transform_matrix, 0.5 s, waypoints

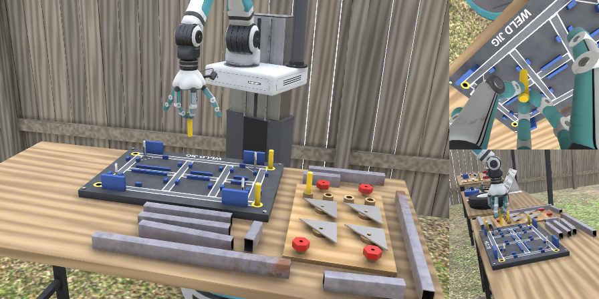R 488 90 186, 0 1 -100, 94 35 0, 9, tips 0 -12 144, 90 -29 145, 7 10 145, -8 10 145, -100 -33 140. Base. Camera 1562 1015 597, -76 -55 -35, -59 80 2
matrix: -0.351 0.936 -0.004 0.488 0.936 0.351 0.010 0.090 0.011 0.000 -1.000 0.186; gripper: 0.009; thumb: 0.000 -0.012 0.144; index: 0.090 -0.029 0.145; middle: 0.007 0.010 0.145; ring: -0.008 0.010 0.145; little: -0.100 -0.033 0.140
base: 0.000 0.000 0.000

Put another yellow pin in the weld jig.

matrix: -0.070 0.998 -0.001 0.520 0.998 0.070 0.003 -0.097 0.003 -0.001 -1.000 0.159; gripper: 0.011; thumb: 0.000 0.014 0.123; index: 0.089 -0.029 0.145; middle: -0.007 -0.013 0.125; ring: 0.007 -0.010 0.127
